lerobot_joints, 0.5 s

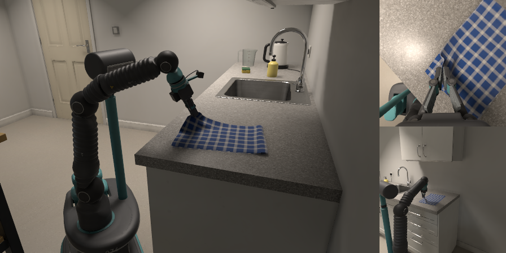R joints -54 1 69 18 89 142, 284 422 980, -3 46 -89, 100 9 1, 2. Torso joints 139. Camera 1159 -19 1333, -83 40 -39, 44 90 -1
{"j1.pos": -53.6, "j2.pos": 0.6, "j3.pos": 69.1, "j4.pos": 17.6, "j5.pos": 88.6, "j6.pos": 141.6, "grip.pos": 2, "t1.pos": 139.4}

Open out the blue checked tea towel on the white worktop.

{"j1.pos": -43.7, "j2.pos": 7.9, "j3.pos": 48.8, "j4.pos": 17.4, "j5.pos": 101.7, "j6.pos": 145.7, "grip.pos": 0, "t1.pos": 139.4}
